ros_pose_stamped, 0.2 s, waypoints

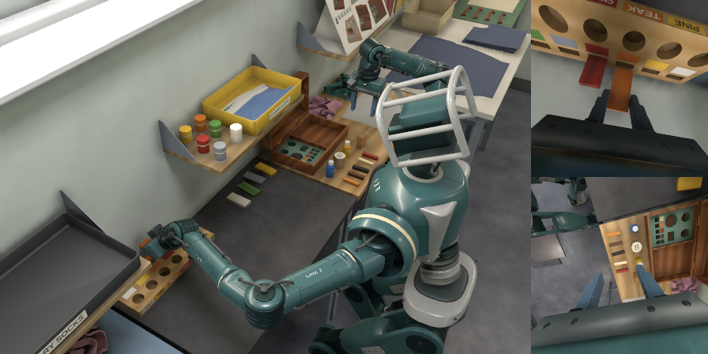R 311 -304 1082, 0 -1 -100, 100 -1 0, 58. L 634 418 903, 71 0 -71, 0 100 0, 35. Base. Camera -134 1045 1958, 40 -65 -65, -85 -52 0
right_pose: {position: {x: 0.3109, y: -0.3038, z: 1.0816}, orientation: {x: 0.709, y: 0.705, z: -0.001, w: 0.003}}
right_gripper: {position: 0.0582}
left_pose: {position: {x: 0.6340, y: 0.4184, z: 0.9032}, orientation: {x: 0.000, y: 0.924, z: -0.001, w: 0.382}}
left_gripper: {position: 0.0348}
base: {forward: 0.0000, left: 0.0000, turn_left: 0.000}

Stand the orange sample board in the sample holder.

right_pose: {position: {x: 0.3111, y: -0.3038, z: 1.0815}, orientation: {x: 0.709, y: 0.705, z: -0.001, w: 0.003}}
left_pose: {position: {x: 0.6335, y: 0.4193, z: 0.8972}, orientation: {x: 0.000, y: 0.924, z: -0.001, w: 0.382}}
left_gripper: {position: 0.0238}
